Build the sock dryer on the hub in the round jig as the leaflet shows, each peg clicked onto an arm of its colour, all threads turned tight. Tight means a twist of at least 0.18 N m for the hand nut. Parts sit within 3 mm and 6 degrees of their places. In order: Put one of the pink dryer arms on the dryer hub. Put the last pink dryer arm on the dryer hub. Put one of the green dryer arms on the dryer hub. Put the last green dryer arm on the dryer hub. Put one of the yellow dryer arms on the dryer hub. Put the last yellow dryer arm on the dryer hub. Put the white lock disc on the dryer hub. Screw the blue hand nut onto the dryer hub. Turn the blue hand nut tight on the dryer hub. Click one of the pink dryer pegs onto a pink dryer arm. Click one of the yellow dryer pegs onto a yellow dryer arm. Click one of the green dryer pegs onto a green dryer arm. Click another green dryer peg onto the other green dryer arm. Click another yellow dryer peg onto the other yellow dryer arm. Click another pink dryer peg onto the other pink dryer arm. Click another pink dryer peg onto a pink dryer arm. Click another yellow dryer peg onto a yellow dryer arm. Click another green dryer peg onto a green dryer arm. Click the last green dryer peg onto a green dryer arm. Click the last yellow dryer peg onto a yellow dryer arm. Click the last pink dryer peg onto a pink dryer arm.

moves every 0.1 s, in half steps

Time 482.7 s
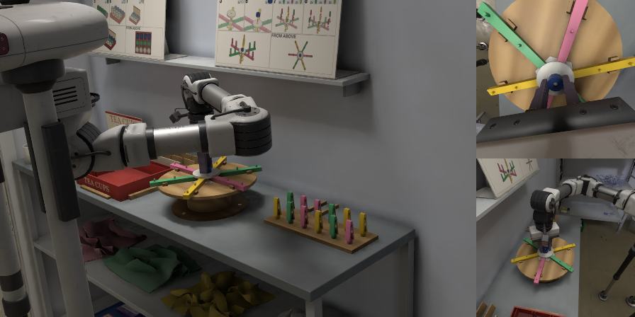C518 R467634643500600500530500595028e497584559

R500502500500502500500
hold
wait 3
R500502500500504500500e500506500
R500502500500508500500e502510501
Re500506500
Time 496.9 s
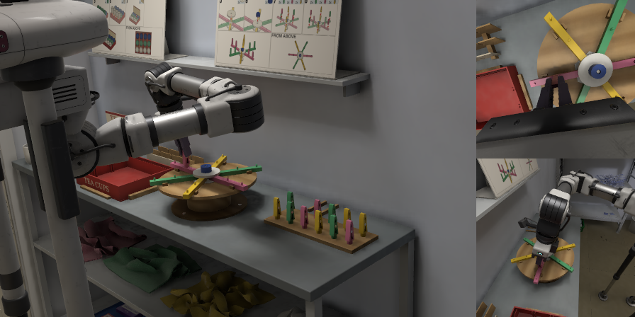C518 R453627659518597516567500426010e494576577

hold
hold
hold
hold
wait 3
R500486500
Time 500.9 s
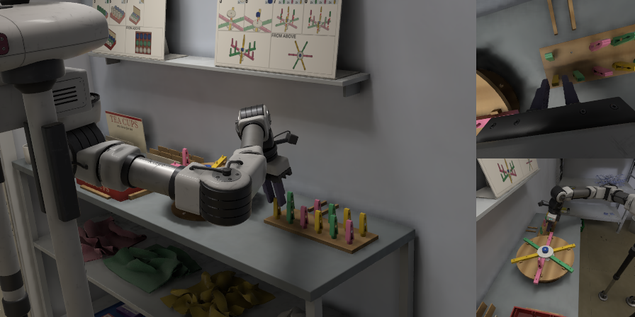C518 R511646608518597516568500426025e485600510

R500512500
hold
hold
R500500500500500500474
hold
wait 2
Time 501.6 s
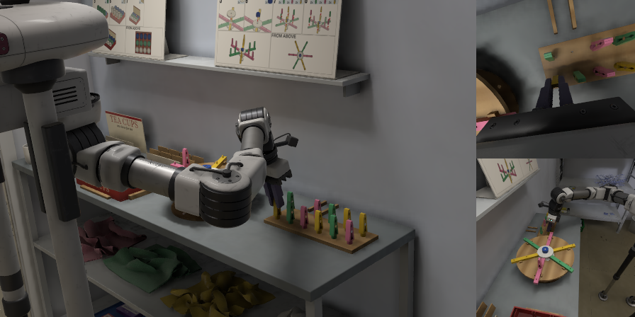C518 R511648608518597516568500426011e485601510

hold
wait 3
R500484500
R499466502500502500500
R492436514502516501500
R481418532506532502500
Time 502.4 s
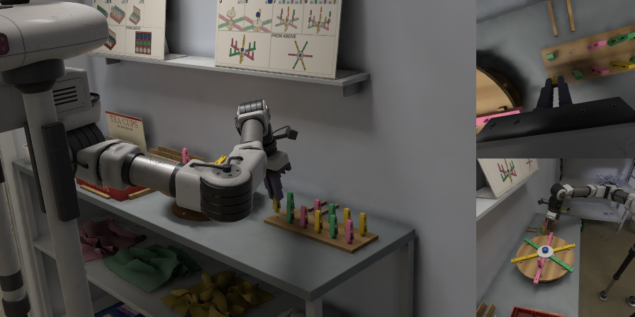C518 R511643608518597516567500425010e486597512

R463418558508550502500
R449434579508560502500
R439452591506566502500
R434466594506570502500
R428478594503570503500e525424625
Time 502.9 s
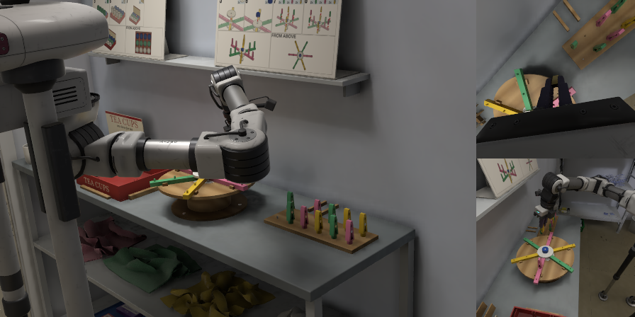C518 R498625628524596510518506402010e495587535

R426486596501566502500e511400632
R425488597497560503500e496398642
R425488599496552505500e484430645
R431484599495532505500
R439486591493514502500
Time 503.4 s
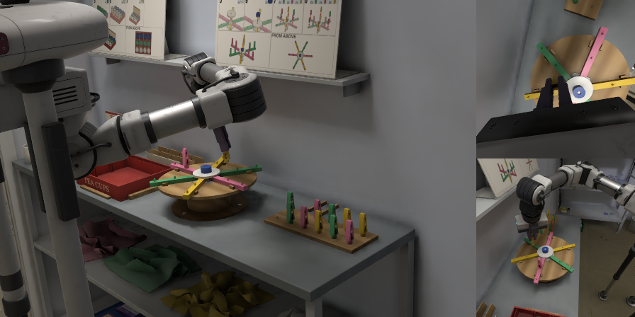C518 R480622653524597495471502404010e494567570

R459494565
R478502542499500502500
R493506519
R498506506500498500500
R500504500
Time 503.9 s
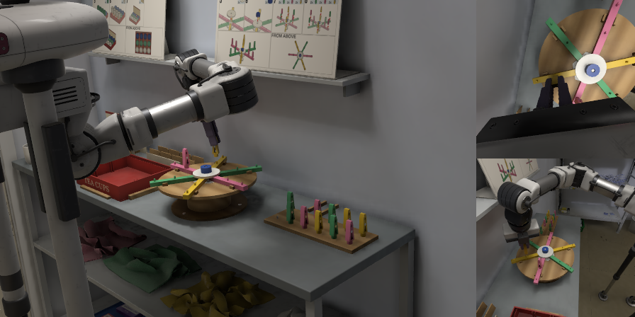C518 R474622663523597493470500405010e491567582

R500502500
hold
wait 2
R499502502
R499506502
R501510502
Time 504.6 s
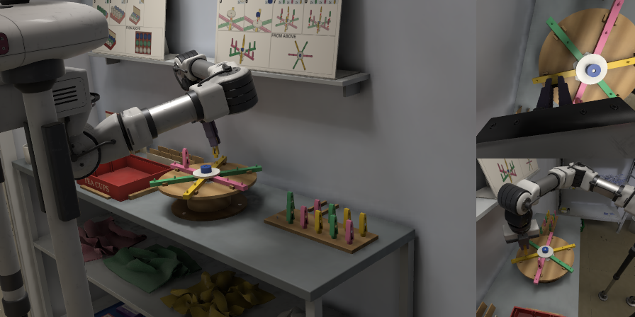C518 R474622663523597493470500405010e491567583

R501512502
R499512502
R500512500
R500512500
R500512500
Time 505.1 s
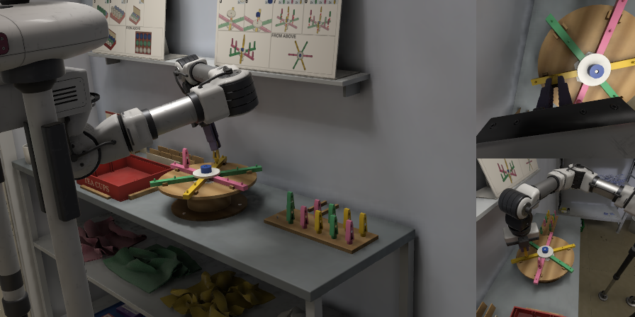C518 R474625663523597493470500405010e491568583

R500514500
R500518500
R500520500
R500522500
hold
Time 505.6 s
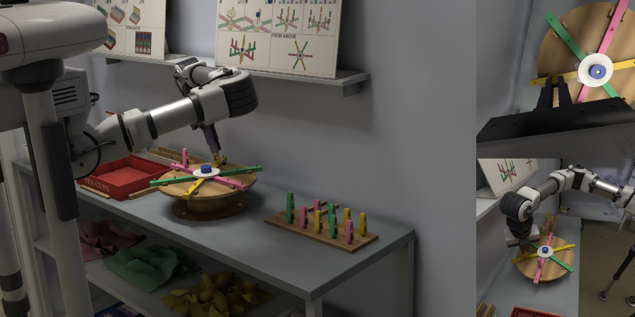C518 R474627663524597493470500405010e491569583

hold
R500504500
R500494500
R500492500
hold
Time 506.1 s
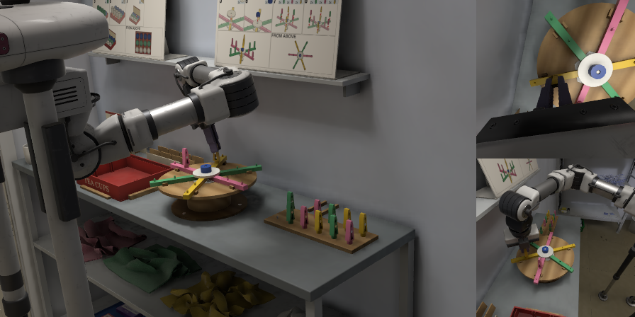C518 R474627663523597493470500405010e491569583

hold
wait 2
R500504500
R500508500500500500515
hold
hold
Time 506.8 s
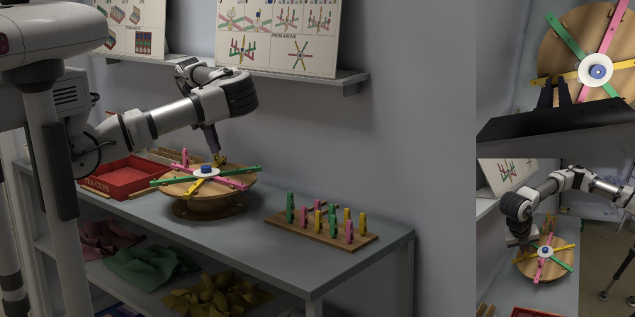C518 R474627663523597493470500405014e491569583

hold
hold
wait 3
R500486500
R500468500
R505452497503502497500
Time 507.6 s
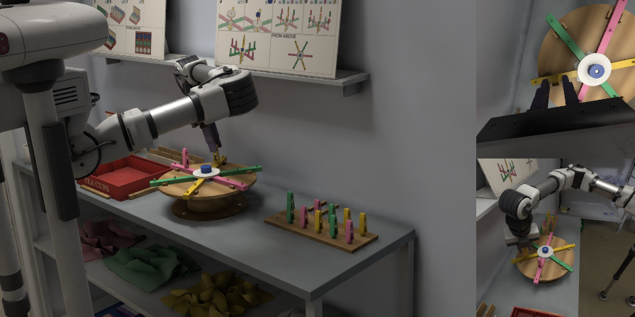C518 R474625663523597493470500405025e491568583

R511452491506502493500
R524476473505496495500
R542508454502490499500
R562528432501476502500
R575530417501464502500
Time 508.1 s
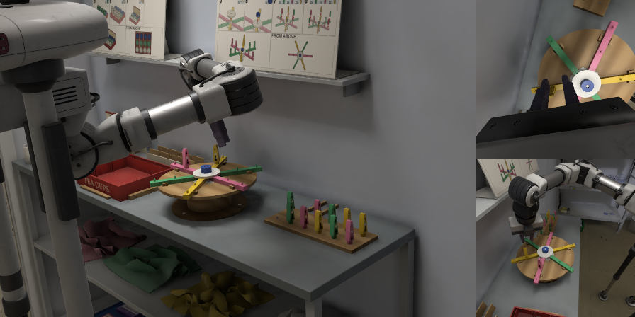C518 R482621655526597498477504403025e494566570

R583524411501450502500e518536370
R582516413499442502500
R584514415498436501500
R584512415498432499500
R585514418497430497500
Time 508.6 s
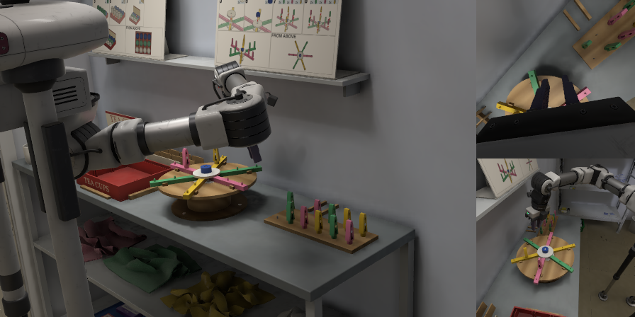C518 R501626635522597509522504403025e495574537

R582522421497432497500
R575542432497444497500
R563556445497460497500
R540552468497476497500
R516538486499486498500
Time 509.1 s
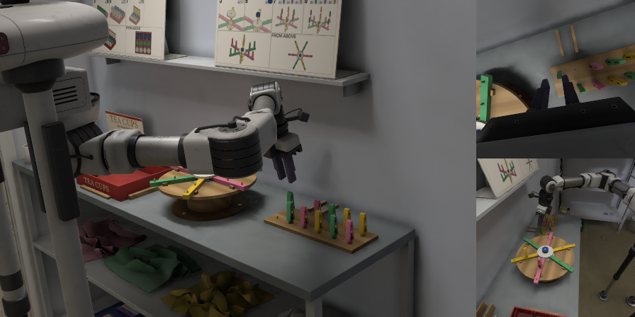C518 R520636617517597516566501424025e490582520

R503522497
R501512498
R500504500498500499500
hold
hold
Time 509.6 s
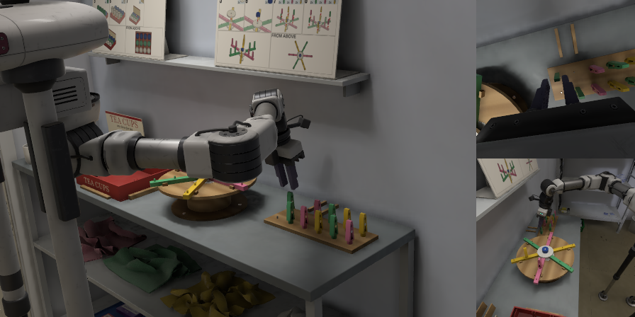C518 R520639617518597516568500427025e490584519

hold
hold
R502510501
R502520499
R502532499
R502534499
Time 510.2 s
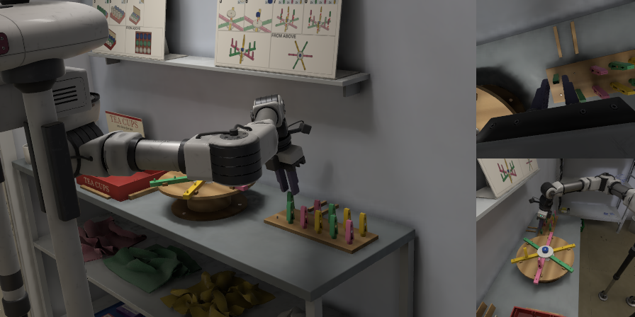C518 R520644616518597516568500426025e490585519

R500530500
R500522500
R500512500
hold
hold
R500500500502500501474
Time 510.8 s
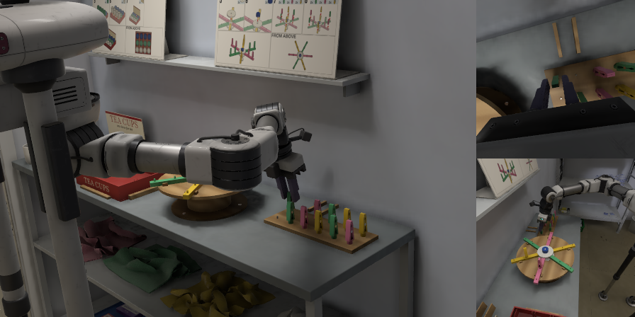C518 R520648616518597516568500426025e490588519

hold
hold
hold
hold
hold
